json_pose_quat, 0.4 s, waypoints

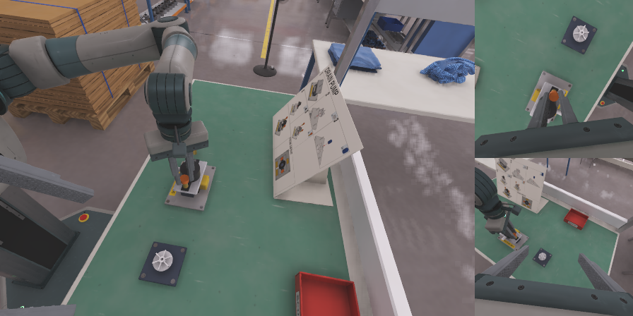R 527 -128 319, 54 25 -80, 42 -91 0, 128. L 556 135 106, 0 0 -100, -83 -56 0, 24. Base. Camera 714 -188 590, -4 66 -75, 98 16 8
{"right": {"position": [0.527, -0.128, 0.319], "rotation": [0.069, -0.927, -0.206, -0.305], "gripper": 0.128}, "left": {"position": [0.556, 0.135, 0.106], "rotation": [0.002, 0.884, -0.467, -0.001], "gripper": 0.024}, "base": [0.000, 0.000, 0.000]}

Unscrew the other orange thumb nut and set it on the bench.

{"right": {"position": [0.527, -0.127, 0.319]}, "left": {"rotation": [0.002, 0.999, 0.045, -0.001], "gripper": 0.017}, "base": [0.000, 0.000, 0.001]}
